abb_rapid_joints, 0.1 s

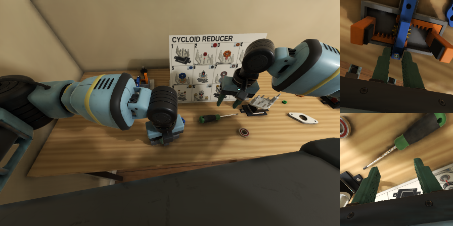R joints 109 61 -79 115 87 -94 73, 460 -302 90, 0 0 -100, 35 94 0, 56. L joints 114 10 -94 113 84 -87 -70, 362 -23 50, 0 0 -100, 12 -99 0, 20. Torso joints 377. Base. Camera 196 -11 468, 56 -9 -82, -16 -99 0
T_ROB_R: MoveAbsJ [109.1,61.3,-79.4,115.1,86.6,-93.6,73.5], vmax, fine, tool0;
T_ROB_R: g_MoveTo 56.2;
T_ROB_L: MoveAbsJ [114.4,10.5,-94.5,112.9,83.6,-86.9,-70.4], vmax, fine, tool0;
T_ROB_L: g_MoveTo 19.9;
Set_torso [377.2];
Set_base [0.0,0.0,0.0];

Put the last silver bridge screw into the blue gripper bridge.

T_ROB_R: MoveAbsJ [109.0,61.3,-79.4,115.1,86.5,-93.6,75.0], vmax, fine, tool0;
T_ROB_L: MoveAbsJ [114.5,10.5,-94.2,112.8,83.8,-87.0,-70.4], vmax, fine, tool0;
Set_base [0.0,-0.1,0.0];
